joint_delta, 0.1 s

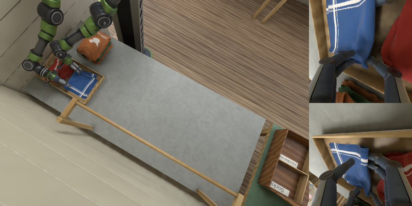R joints 20 31 38 68 -90 71, 605 -236 40, 5 49 -87, -23 -84 -49, 27, tips 0 -23 146, 12 22 147, -12 21 147. L joints -51 41 32 8 -64 120, 484 -204 40, 21 43 -88, -24 -85 -48, 27, tips 0 23 146, 12 -21 146, -12 -21 147. Torso joints 742. Base. Camera 857 429 1157, -25 -1 -97, -25 97 5

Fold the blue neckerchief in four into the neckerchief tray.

R511498515491486511501t500499500i500501500m500500500 L497491525519501502500t500501500i500499500m500499500 B500500500
